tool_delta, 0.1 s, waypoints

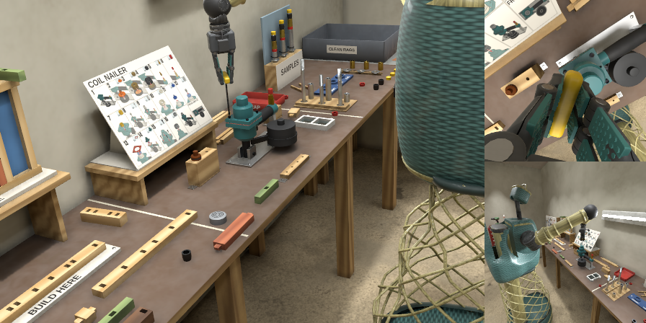R -105 546 1838, 0 100 -1, 98 0 19, 17. Base. Camera 845, -4 42 91, 100 9 0

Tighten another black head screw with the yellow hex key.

R500500500500500424483 B500500499
